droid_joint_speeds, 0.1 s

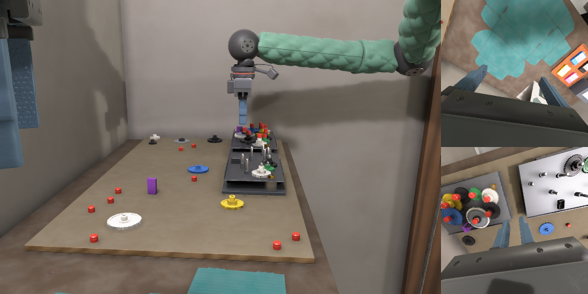R joints -52 38 51 124 59 -96 15, 252 -718 937, 0 0 -100, 42 91 0, 21. L joints 79 28 -85 102 80 -92 74, 739 -13 1093, 0 0 -100, 0 100 0, 110. Torso joints 835. Base. Camera 693 297 1153, -33 -91 -26, -94 34 0

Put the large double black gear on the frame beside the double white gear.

[0.05, 0.14, 0.10, -0.49, 0.09, 0.10, -0.35, 0.72, 0.00, 0.00, 0.00, 0.00, 0.00, 0.00, 0.00, 0.00, -0.003, 0.000, 0.000, 0.00]
